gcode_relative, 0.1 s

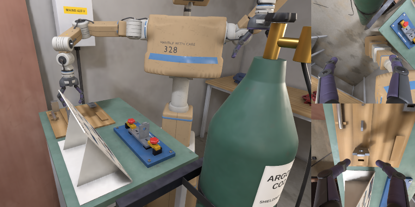R 252 -566 141, 0 1 -100, -71 70 1, 63, tips 0 -40 146, 0 40 146. L 294 283 455, 0 0 -100, 0 -100 0, 126, tips 0 75 146, 0 -74 147. Base. Camera 1123 41 560, -91 -15 -39, -18 98 4

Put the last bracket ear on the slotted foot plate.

T1 G91 G1 X-0.2 Y-1.3 Z-4.5 A0.0 B0.0 C0.0 S62.9
T2 G91 G1 X0.3 Y0.1 Z-0.1
